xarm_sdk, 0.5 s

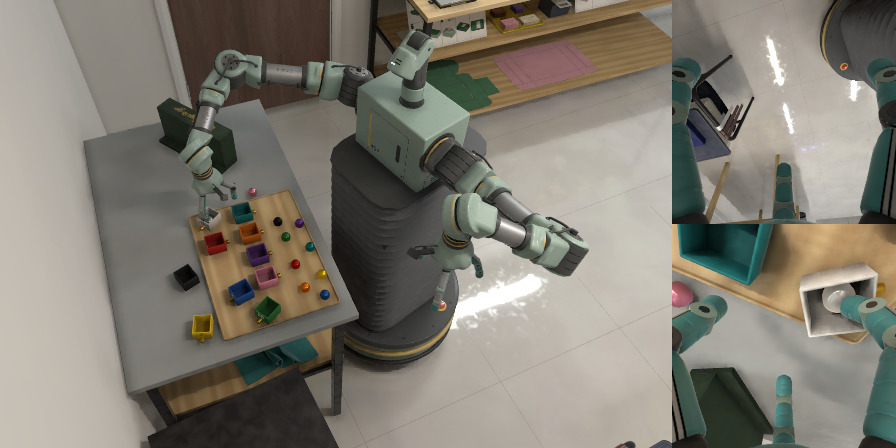R 518 -314 58, -13 -8 -99, 90 -43 -8, 106, tips 0 -61 147, 53 31 147, -53 30 147. L 300 427 309, 0 0 -100, 0 -100 0, 142, tips 0 82 147, 71 -41 147, -71 -41 147. Base. Camera 975 855 1467, -39 -48 -79, -78 62 1
right.set_servo_cartesian([517.5, -314.5, 58.3, -175.5, 7.5, 64.8])
right.set_gripper_position(635)
right.move_thumb(0.0, -61.3, 146.9)
right.move_index(52.7, 30.5, 146.8)
right.move_middle(-52.7, 30.5, 147.1)
left.set_servo_cartesian([299.6, 427.5, 308.9, 179.8, 0.1, 0.0])
left.set_gripper_position(850)
left.move_thumb(0.0, 82.0, 146.6)
left.move_index(71.1, -41.0, 146.5)
left.move_middle(-71.1, -41.0, 146.5)
base.move(0.0, 0.0, 0.0)

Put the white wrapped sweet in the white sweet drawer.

right.set_servo_cartesian([513.6, -316.9, 51.7, -175.6, 7.6, 64.7])
right.set_gripper_position(637)
right.move_thumb(0.0, -61.5, 146.9)
right.move_index(53.1, 30.3, 146.7)
right.move_middle(-53.0, 30.8, 147.1)
left.set_servo_cartesian([299.6, 427.7, 308.9, 179.8, 0.1, 0.0])
base.move(0.0, -0.1, 0.0)
